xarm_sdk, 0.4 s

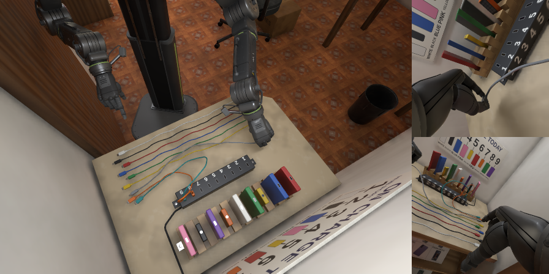R 408 81 142, 18 24 -96, 88 39 26, 60, tips 13 -11 103, 13 88 104, 5 36 63, -9 33 56, -18 33 50. L 429 547 71, -10 31 -94, -90 -44 -5, 5, tips 12 -27 105, 13 -51 107, 5 -38 55, -8 -35 50, -18 -34 44. Base. Camera 763 405 759, -42 -6 -90, -16 99 1
right.set_servo_cartesian([407.6, 81.2, 141.8, 164.7, -8.1, 115.9])
right.set_gripper_position(633)
right.move_thumb(12.7, -10.6, 103.2)
right.move_index(12.7, 87.6, 104.3)
right.move_middle(5.0, 36.5, 62.6)
right.move_ring(-8.6, 33.5, 55.8)
right.move_little(-18.0, 32.9, 49.9)
left.set_servo_cartesian([428.9, 546.7, 71.0, -177.0, 19.0, -63.2])
left.set_gripper_position(51)
left.move_thumb(11.9, -26.7, 105.0)
left.move_index(12.8, -50.8, 106.9)
left.move_middle(5.4, -37.5, 55.4)
left.move_ring(-8.3, -35.1, 49.6)
left.move_little(-18.0, -34.4, 44.4)
base.move(0.0, 0.0, 0.0)

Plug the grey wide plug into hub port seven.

right.set_servo_cartesian([407.3, 81.3, 141.7, 164.7, -8.1, 115.9])
right.set_gripper_position(636)
right.move_thumb(12.5, -10.3, 103.3)
right.move_index(12.6, 89.1, 104.2)
right.move_middle(5.5, 36.8, 62.9)
right.move_ring(-8.7, 33.5, 55.9)
right.move_little(-17.7, 33.0, 49.8)
left.set_servo_cartesian([473.4, 543.8, 88.9, -176.1, 0.0, -60.0])
left.set_gripper_position(0)
left.move_thumb(13.9, -37.7, 101.0)
left.move_index(14.8, -39.8, 102.9)
left.move_middle(5.4, -37.5, 55.5)
left.move_ring(-8.3, -35.1, 48.6)
left.move_little(-18.0, -34.4, 45.4)
base.move(0.0, -0.1, 0.0)
